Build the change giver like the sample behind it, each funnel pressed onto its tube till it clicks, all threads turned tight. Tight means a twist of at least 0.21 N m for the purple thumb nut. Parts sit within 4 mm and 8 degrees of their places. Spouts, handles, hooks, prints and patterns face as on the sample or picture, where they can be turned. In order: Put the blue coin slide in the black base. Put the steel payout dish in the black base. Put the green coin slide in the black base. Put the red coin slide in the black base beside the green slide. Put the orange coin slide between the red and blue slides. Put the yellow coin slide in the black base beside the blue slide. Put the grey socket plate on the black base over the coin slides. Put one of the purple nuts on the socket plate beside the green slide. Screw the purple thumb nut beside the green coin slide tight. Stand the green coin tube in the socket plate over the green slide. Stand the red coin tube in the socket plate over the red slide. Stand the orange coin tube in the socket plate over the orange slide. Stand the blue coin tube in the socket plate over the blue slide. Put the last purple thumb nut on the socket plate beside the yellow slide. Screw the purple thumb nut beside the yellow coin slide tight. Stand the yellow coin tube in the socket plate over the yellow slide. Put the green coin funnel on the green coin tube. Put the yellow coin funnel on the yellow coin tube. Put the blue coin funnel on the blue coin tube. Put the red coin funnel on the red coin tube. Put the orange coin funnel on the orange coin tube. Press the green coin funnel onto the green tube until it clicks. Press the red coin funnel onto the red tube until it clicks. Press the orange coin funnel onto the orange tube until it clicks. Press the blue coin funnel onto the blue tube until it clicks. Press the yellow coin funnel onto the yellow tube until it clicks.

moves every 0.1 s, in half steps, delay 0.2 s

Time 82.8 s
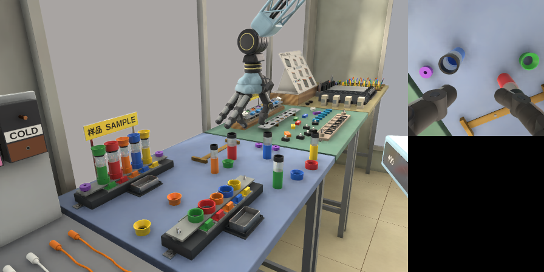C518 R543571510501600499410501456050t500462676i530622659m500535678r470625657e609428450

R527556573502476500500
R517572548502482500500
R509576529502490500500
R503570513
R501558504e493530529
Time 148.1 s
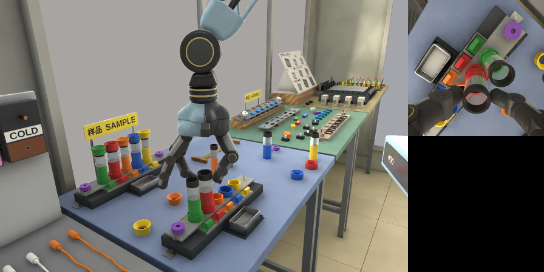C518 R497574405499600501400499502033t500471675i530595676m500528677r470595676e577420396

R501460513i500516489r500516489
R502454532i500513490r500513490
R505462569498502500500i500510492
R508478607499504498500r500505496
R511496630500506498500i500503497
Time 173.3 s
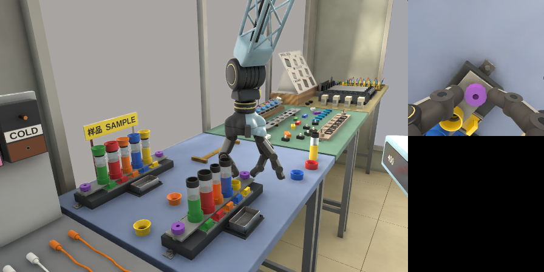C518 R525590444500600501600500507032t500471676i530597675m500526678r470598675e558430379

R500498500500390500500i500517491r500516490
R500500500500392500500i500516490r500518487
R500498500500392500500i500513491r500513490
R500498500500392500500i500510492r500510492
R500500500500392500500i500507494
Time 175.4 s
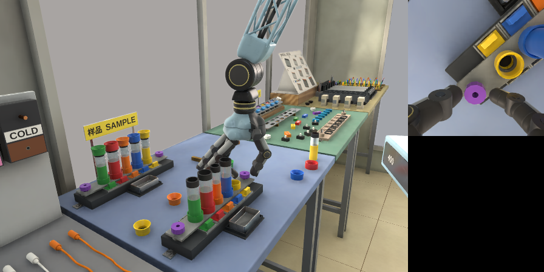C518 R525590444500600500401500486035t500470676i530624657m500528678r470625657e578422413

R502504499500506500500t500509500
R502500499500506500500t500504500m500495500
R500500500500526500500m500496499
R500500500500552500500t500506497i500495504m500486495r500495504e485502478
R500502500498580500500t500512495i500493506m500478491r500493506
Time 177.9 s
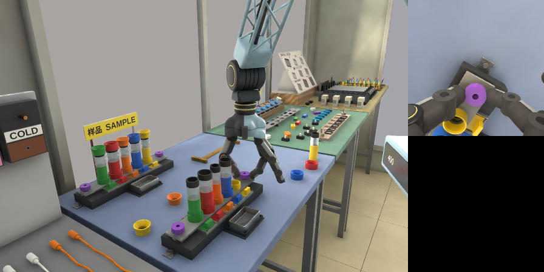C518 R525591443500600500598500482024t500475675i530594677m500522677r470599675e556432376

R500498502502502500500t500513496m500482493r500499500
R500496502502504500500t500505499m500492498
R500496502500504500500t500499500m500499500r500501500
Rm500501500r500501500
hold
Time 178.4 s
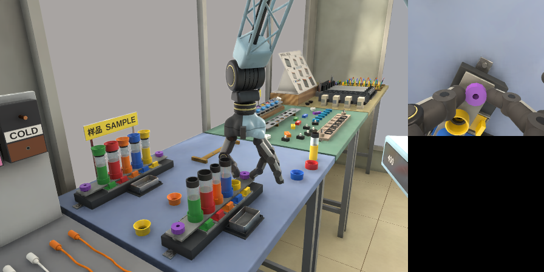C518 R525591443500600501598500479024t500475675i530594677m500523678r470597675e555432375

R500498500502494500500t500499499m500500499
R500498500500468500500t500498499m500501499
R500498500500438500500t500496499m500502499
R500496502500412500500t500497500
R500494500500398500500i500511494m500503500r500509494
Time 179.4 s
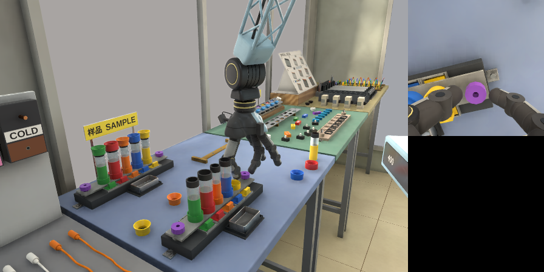C518 R525589443500600501575499567035t500470675i530612668m500528678r470613666e564426386

R500500500500392500500
R500500500500392500500i500507494r500504496
R500498500498392500500
R500498500500392500500
R500500500500392500500r500504496
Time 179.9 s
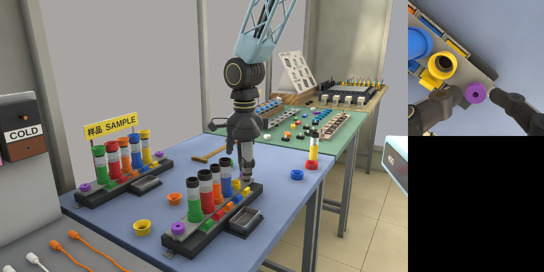C518 R525589444501600501488499599035t500469676i530624657m500528678r470623659e570423397

R500500500500392500500r500503497
R500502502498392500500
R500504500498392500500
R500506500500402500500
R500504500500416500500r500503497
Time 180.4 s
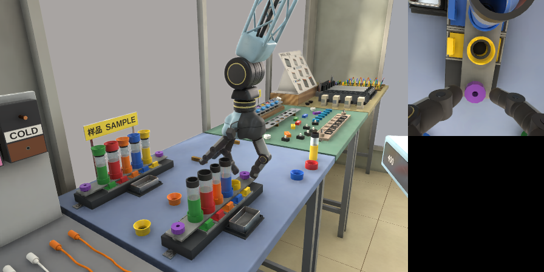C518 R525589443500600501411500546035t500469676i530625657m500528678r470621661e575422406

R500502500500444500500
R500500500500474500500
R500500500r500503497
hold
Rr500503497
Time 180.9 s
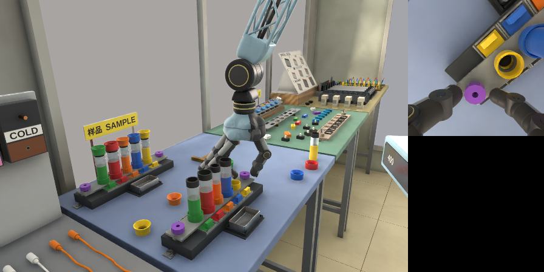C518 R525590444500600501401501486035t500470676i530625657m500528678r470619662e578422412

Rr500507494
Rt500503500m500498500r500507494
R502502500498504500500t500506500m500495500
R502504500498508500500
Rt500506500m500495500
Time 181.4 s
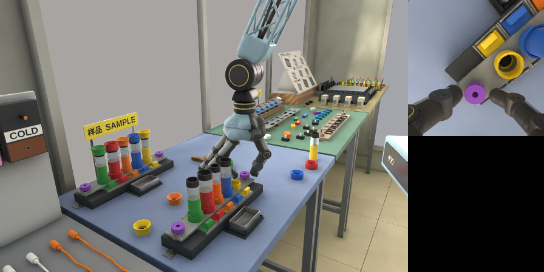C518 R525590444500600501401500486035t500470676i530625657m500528678r470621660e578422412

R500500498500508500500t500501500m500495500
R500500498500526500500t500504498m500494498
R500502500500552500500t500510496i500496503m500486494r500496503
R500502500500582500500t500516494i500492507m500478491r500492506
R500500500500600500500i500492507m500477491r500492507
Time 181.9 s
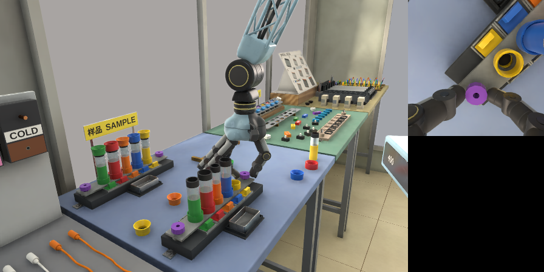C518 R525591444501600500400500493026t500474676i530625657m500524679r470625657e577422412

R500500500500608500500i500492506r500492506e476502457
R500500500500608500500i500492506r500492506
R500500500500608500500i500492506r500491506
R500500500500608498500t500515495i500492505
R500500500500608498500
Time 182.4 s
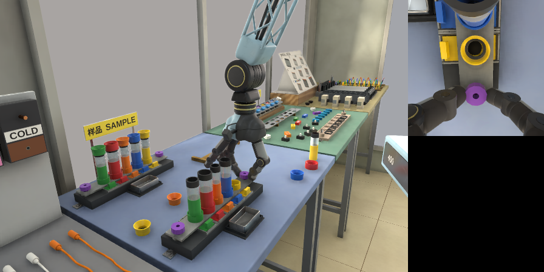C518 R525591443500600500431500572023t500475675i530614666m500522677r470612668e572423404

R500500500500608500500
R500500500502608500500i500495503r500505497
R500502500500608498500i500494503
R500502500500608498500
R500502502500608500500
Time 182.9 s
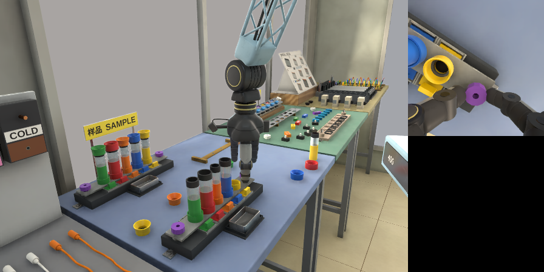C518 R525591443500600500520500598023t500475676i530605671m500522677r470603673e566425394

R502502500502608500500i500496502m500479492
R502502500500608498500
R501502502500608498500
R501502502500598498500
R502502500500584500500
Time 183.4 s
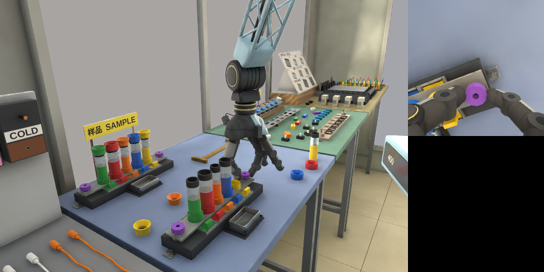C518 R525591443500600500592500540023t500475676i530598675m500522677r470608670e560429383

R501502502500554500500
R501502502500524498500
hold
hold
R501500502502500500500t500514495i500499500m500481493
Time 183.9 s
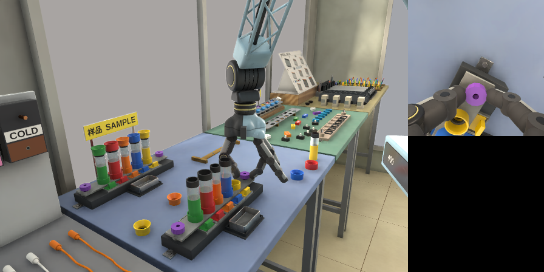C518 R525591443500600500598500480023t500475676i530597676m500522677r470608670e555433375

R501496502502504500500t500506498m500491497
Rt500499500i500501500m500499500
Ri500501500m500501500
Rt500499500
R500498500500492500500
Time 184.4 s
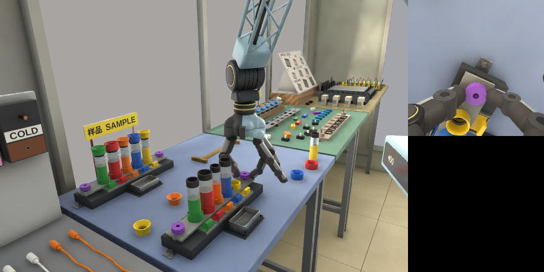C518 R525591443500600501597500477025t500475676i530596676m500523678r470608670e555433374

R500500500500466500500t500498500m500501500
R500498500500436500500t500496499m500503499
R502496500500412500500t500496500m500504499
R500494500500398500500i500502499m500503500r500501499
R500496500500392500500i500514492r500508494
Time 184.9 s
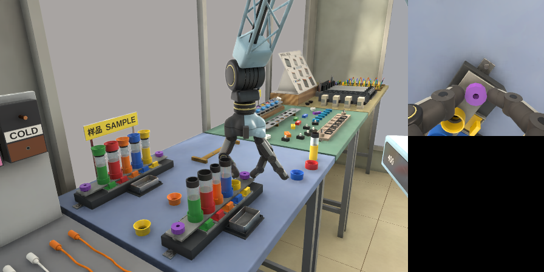C518 R525590444500600501600500499030t500472676i530597676m500525678r470608670e557431377

R500498500500392500500i500520487r500511492
R500498500500392500500i500520487r500510492
R500498500500392500500i500514490r500507495
R500498500498392500500i500509492r500505496
R500500500498392500500r500506495
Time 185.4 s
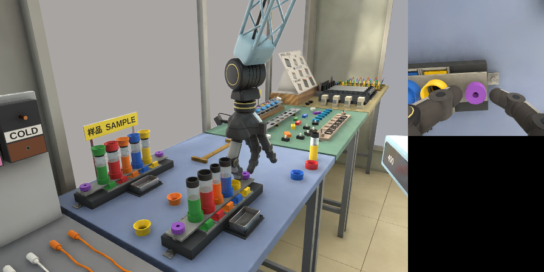C518 R525590443500600501560499580035t500470676i530614665m500528678r470614666e565426388

R500500500500392500500i500503497
R500498500500392500500i500505496r500505496
R500498500500392500500i500505496r500505496
R500500502500392500500i500505496
R500500500500392500500r500505495
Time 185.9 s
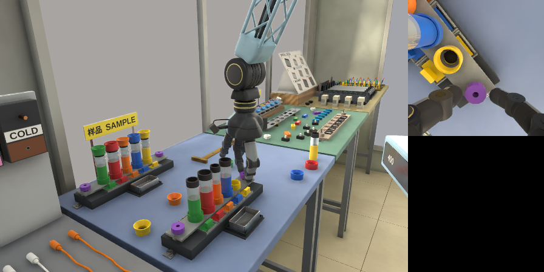C518 R525590443500600501469499595035t500470676i530620661m500528678r470617664e571423399

R500500500500392500500
R500502500500392500500r500503497
R500506500500402498500r500503497e510502527
R500506500500416498500r500503497
R500504500500444500500
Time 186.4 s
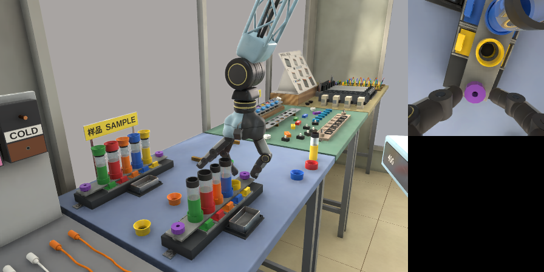C518 R525590443500600501404500528035t500470676i530625657m500528678r470620661e576422408

R501500502500474500500r500503497
Rr500503497
Rr500506494
hold
R500500500498504500500t500504500m500497500
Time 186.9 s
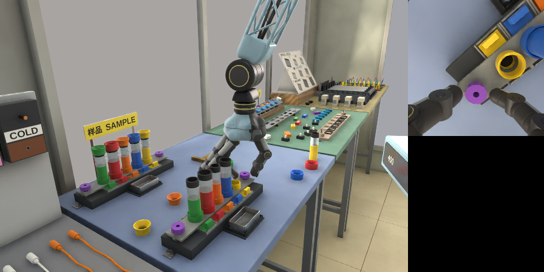C518 R525591444500600501401501485035t500470676i530625657m500528678r470618663e577422412

R500502498498506501500t500505500m500493500
R500502498498506501500m500494500
R502502499t500505500
R500500498500518500500t500501500m500499500
R500500500500540500500t500506498i500497503m500490497r500504497
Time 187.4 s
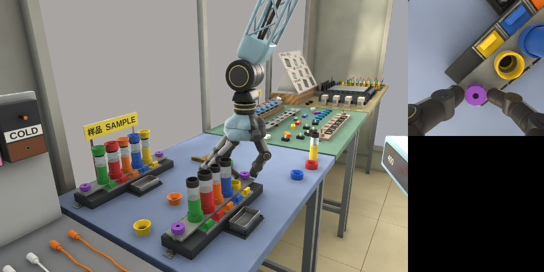C518 R525591443500600500401500489027t500473676i530625657m500524678r470619662e577422412

R500500500500568500500t500511496i500493506m500481493r500499500
R500502500500592500500t500515494i500493506m500476490r500495504
R500502498500604500500t500514495i500492506r500492506
R500500498500608500500t500515495i500492506m500477491r500492506
R500500498500608500500i500492506r500492506
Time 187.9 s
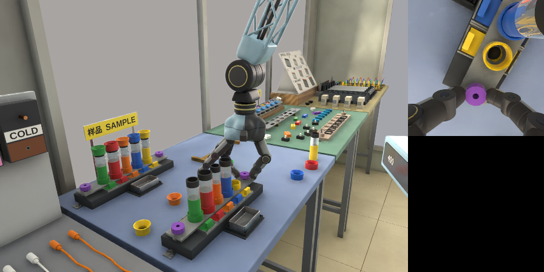C518 R525591443500600500405500532024t500475675i530620661m500522678r470618662e575423408

R500500498500608500500i500492505r500492505
R500500498500608498500i500492505r500493505
R500502498500608498500i500492505r500496502e470510453
R500502498500608500500i500492505r500497502
R500502498500608500500i500493504r500501499
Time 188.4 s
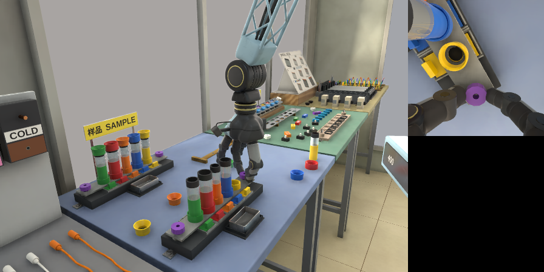C518 R525591443500600500472500596023t500475675i530608670m500522677r470607671e570424399

R502502500500610500500
R500502498500608500500
R500502498500608500500i500498501
R502502499500608500500
R502502500500608498500e464526446
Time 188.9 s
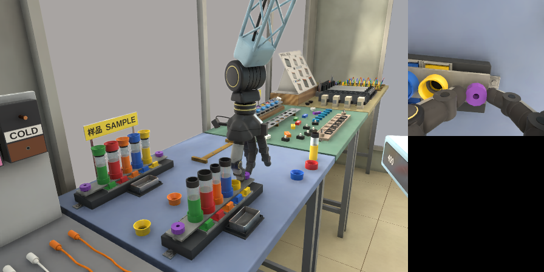C518 R525591443500600501563499578023t500476675i530599675m500522677r470602674e563427388

R502502499500604498500
R500504500500592500500
R502504500500570500500
R502502500500538500500
hold
